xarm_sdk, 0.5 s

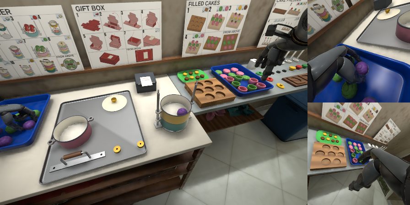R 521 -471 261, 0 0 -100, 86 -51 0, 80, tips 17 -1 124, 28 95 125, 6 95 125, -13 40 67. L 577 529 21, -11 -17 -98, -91 42 2, 26, tips 17 -17 123, 26 -76 125, 6 -43 75, -13 -40 66. Base. Head -7 43. Camera 132 -10 511, 72 -9 -69, -12 -99 0
right.set_servo_cartesian([520.6, -471.2, 261.0, 179.9, 0.1, 59.4])
right.set_gripper_position(707)
right.move_thumb(16.7, -1.5, 123.9)
right.move_index(27.9, 94.6, 124.7)
right.move_middle(5.6, 95.1, 124.5)
right.move_ring(-13.1, 40.4, 66.5)
left.set_servo_cartesian([576.9, 528.8, 21.2, 178.6, -11.6, -114.6])
left.set_gripper_position(233)
left.move_thumb(16.7, -16.8, 123.4)
left.move_index(26.1, -75.7, 124.9)
left.move_middle(5.6, -43.5, 75.1)
left.move_ring(-13.1, -40.4, 66.2)
base.move(0.0, 0.0, 0.0)
head.move(-7.0, 43.5)

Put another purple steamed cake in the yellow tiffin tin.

right.set_servo_cartesian([520.7, -471.3, 260.9, 179.9, 0.1, 59.4])
right.set_gripper_position(709)
right.move_thumb(17.0, -1.8, 123.7)
right.move_index(27.9, 94.5, 124.9)
right.move_middle(5.6, 95.3, 124.5)
right.move_ring(-13.2, 40.5, 66.4)
left.set_servo_cartesian([577.2, 528.8, 59.5, 178.6, -11.6, -115.1])
left.set_gripper_position(88)
left.move_thumb(16.9, -22.7, 122.6)
left.move_index(26.1, -70.1, 124.0)
left.move_middle(5.6, -43.5, 69.8)
left.move_ring(-13.2, -40.5, 61.5)
